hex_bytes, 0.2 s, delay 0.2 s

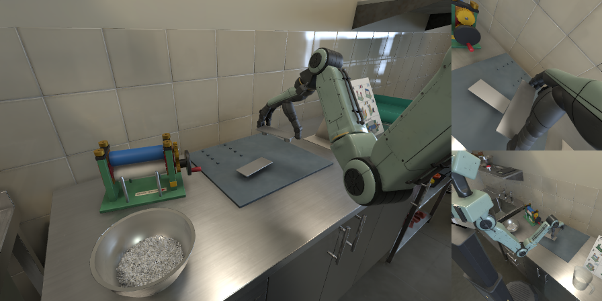R 184 289 736, 3 100 3, -69 0 72, 115, tips 20 -22 142, 28 136 144, 6 136 145, -16 125 146. Base. Camera 448, -1 45 89, 100 2 0

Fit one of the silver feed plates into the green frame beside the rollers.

8E7A757477AF79F668000800800800800800800800800800800800800800800800
